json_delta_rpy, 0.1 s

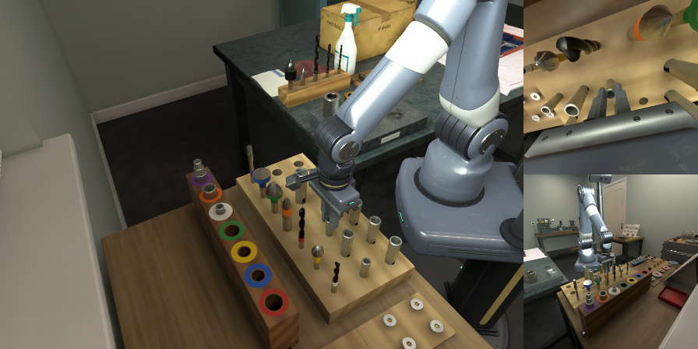R 355 181 878, 0 0 -100, 59 -81 0, 18. Base. Camera 387 722 1506, 15 -73 -67, -99 -15 -6

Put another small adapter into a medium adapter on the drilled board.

{"arm": {"position": {"x": -0.1, "y": 0.0, "z": 9.0}, "grip": 0.08}}
